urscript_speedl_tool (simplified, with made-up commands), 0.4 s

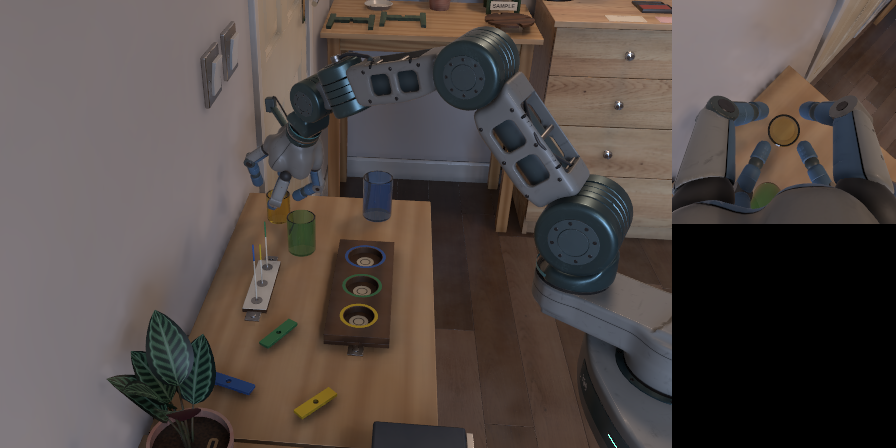R -109 640 1197, -31 86 41, 93 36 -5, 60, tips 0 -39 158, 39 0 158, 0 39 157, -39 0 157. Base. Camera 714, 0 52 86, 100 0 0

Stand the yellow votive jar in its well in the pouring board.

speedl(in_tool([-0.023, 0.021, 0.054, 0.02, -0.01, 0.02]), a=5)
rq_move(161)
set_thumb([0.000, 0.000, 0.000])
set_index([0.000, 0.000, 0.000])
set_middle([0.000, 0.000, 0.000])
set_ring([0.000, 0.000, 0.000])
set_base([0.000, 0.000, 0.000])
